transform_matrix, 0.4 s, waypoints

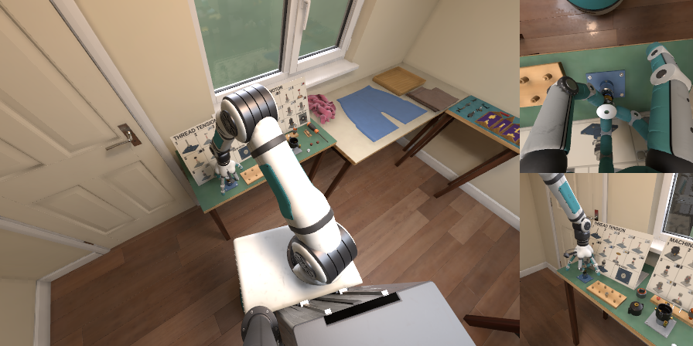R 553 208 68, 0 0 -100, 67 74 0, 23, tips 0 -19 132, 89 -29 145, 12 16 132, -12 16 132, -89 -29 145. Camera 11 171 906, 53 -14 -84, -24 -97 0
matrix: -0.742 0.670 0.003 0.553 0.670 0.742 0.001 0.208 -0.002 0.003 -1.000 0.068; gripper: 0.023; thumb: 0.000 -0.019 0.132; index: 0.089 -0.029 0.145; middle: 0.012 0.016 0.132; ring: -0.012 0.016 0.132; little: -0.089 -0.029 0.145

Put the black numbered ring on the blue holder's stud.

matrix: -0.748 0.664 -0.006 0.551 0.664 0.748 0.003 0.207 0.006 -0.002 -1.000 0.064; gripper: 0.008; thumb: 0.000 -0.015 0.129; middle: 0.009 0.013 0.130; ring: -0.009 0.012 0.130
